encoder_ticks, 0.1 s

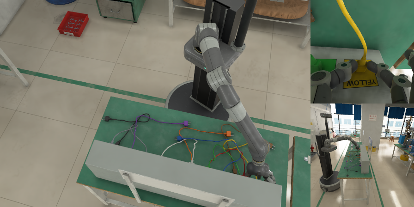R joints -39 71 35 68 -76 37 -33, 497 681 868, 28 36 -89, -55 82 16, 17, tips 0 -21 175, 30 94 176, 0 19 177, -30 94 177. Torso joints 842. Base. Camera 1090 555 2471, -35 -35 -87, -64 77 -5
1606,2858,2450,2817,1184,2464,1672,17,0,-21,175,30,94,176,0,19,177,-30,94,177,842,0,0,2048

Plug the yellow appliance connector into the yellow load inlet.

1607,2859,2450,2817,1183,2462,1672,19,0,-23,174,30,94,176,0,20,177,-30,94,177,842,0,0,2048
